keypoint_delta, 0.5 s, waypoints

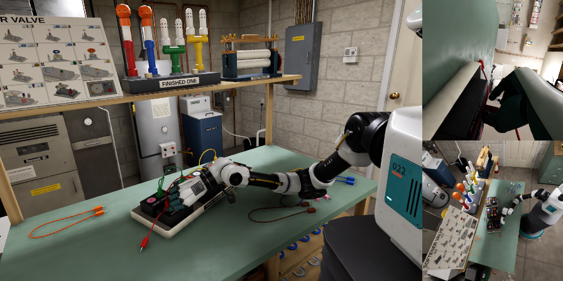R -161 476 709, -79 54 28, -39 -9 -92, 11, tips 17 29 125, 15 66 126, 7 43 74, -10 40 66, -21 39 60. Base. Camera 547, -2 32 95, 100 6 0

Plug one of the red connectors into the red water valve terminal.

R486476507502501504498500495t498499500i500500500m500499499l501500499 B500500500
